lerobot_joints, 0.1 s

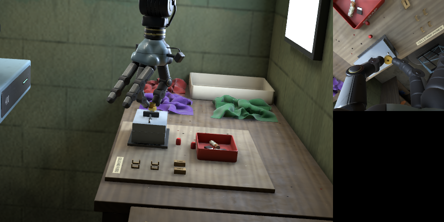R joints 14 36 56 124 -46 43 -152, 505 274 949, 1 0 -100, -70 -71 -1, 19, tips 0 -23 175, 30 126 155, 0 19 177, -30 127 155. Torso joints 516. Camera 444 -1261 1326, 7 96 -26, 100 -5 7
{"j1.pos": 13.7, "j2.pos": 36.4, "j3.pos": 55.6, "j4.pos": 124.5, "j5.pos": -46.4, "j6.pos": 42.6, "j7.pos": -151.9, "grip.pos": 12, "thumb_x.pos": 0.0, "thumb_y.pos": -23.3, "thumb_z.pos": 175.3, "index_x.pos": 30.3, "index_y.pos": 126.2, "index_z.pos": 155.2, "middle_x.pos": 0.0, "middle_y.pos": 18.6, "middle_z.pos": 177.4, "ring_x.pos": -30.3, "ring_y.pos": 126.7, "ring_z.pos": 155.1, "t1.pos": 515.7}

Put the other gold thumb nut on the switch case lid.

{"j1.pos": 12.6, "j2.pos": 37.1, "j3.pos": 54.5, "j4.pos": 124.6, "j5.pos": -47.4, "j6.pos": 41.8, "j7.pos": -150.9, "grip.pos": 3, "thumb_x.pos": 0.0, "thumb_y.pos": -12.2, "thumb_z.pos": 171.3, "index_x.pos": 30.3, "index_y.pos": 126.3, "index_z.pos": 155.1, "middle_x.pos": 0.0, "middle_y.pos": 0.5, "middle_z.pos": 170.2, "ring_x.pos": -30.3, "ring_y.pos": 126.7, "ring_z.pos": 155.2, "t1.pos": 515.6}
